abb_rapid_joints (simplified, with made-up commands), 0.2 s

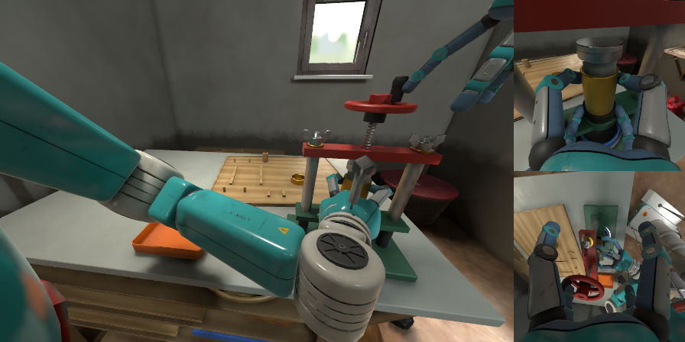R joints 101 31 -78 76 105 -79 -98, 504 -6 319, 5 20 -98, -96 27 0, 126, tips 0 -73 123, 72 0 123, 0 72 123, -73 0 123. L joints 36 22 -73 105 -43 -91 -136, 483 93 139, 98 12 -15, 19 -69 70, 65, tips 0 37 122, 36 0 122, 0 -42 123, -42 0 123. Torso joints 468. Base. Head 39 26. Camera 148 58 333, 70 57 -44, 63 -78 0
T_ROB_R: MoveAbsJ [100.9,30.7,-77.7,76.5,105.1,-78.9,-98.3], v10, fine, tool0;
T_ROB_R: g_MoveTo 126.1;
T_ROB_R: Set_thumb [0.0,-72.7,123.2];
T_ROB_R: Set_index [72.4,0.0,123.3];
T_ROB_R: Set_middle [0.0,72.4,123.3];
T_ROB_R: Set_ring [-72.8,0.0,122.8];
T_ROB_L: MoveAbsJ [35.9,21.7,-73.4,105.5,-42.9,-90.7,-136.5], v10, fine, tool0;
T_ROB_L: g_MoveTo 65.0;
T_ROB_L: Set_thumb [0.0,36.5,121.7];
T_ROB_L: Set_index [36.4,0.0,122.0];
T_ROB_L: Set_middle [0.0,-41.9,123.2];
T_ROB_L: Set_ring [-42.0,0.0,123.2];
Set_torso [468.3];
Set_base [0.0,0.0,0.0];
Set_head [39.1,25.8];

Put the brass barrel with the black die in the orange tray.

T_ROB_R: MoveAbsJ [100.9,30.8,-77.8,76.6,105.1,-78.9,-98.2], v10, fine, tool0;
T_ROB_R: Set_thumb [0.0,-72.5,123.2];
T_ROB_R: Set_ring [-72.7,0.0,123.4];
T_ROB_L: MoveAbsJ [36.3,21.9,-72.9,106.5,-42.6,-91.2,-137.4], v50, fine, tool0;
T_ROB_L: g_MoveTo 50.2;
T_ROB_L: Set_thumb [0.0,1.2,104.0];
T_ROB_L: Set_index [-12.6,0.0,90.0];
T_ROB_L: Set_middle [0.0,12.9,86.4];
T_ROB_L: Set_ring [13.2,0.0,86.4];
